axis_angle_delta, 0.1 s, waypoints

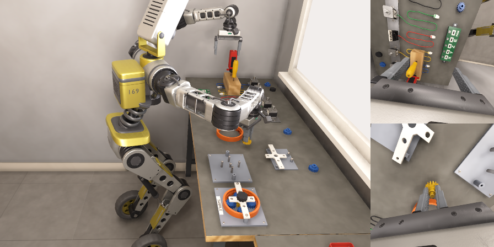R 360 -340 48, 1 0 -100, -90 -44 0, 16. L 500 129 270, 1 0 -100, -92 39 0, 110. Base. Camera -356 -1249 773, 36 78 -51, 92 -39 4

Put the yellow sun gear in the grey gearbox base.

right position: -5.3 -3.9 2.7; rotation: 0.60 0.74 -0.29 0.1; gripper: 0.0
left position: 0.0 0.0 0.0; rotation: 0.30 0.56 -0.77 0.5
base: 0.0 0.0 0.0
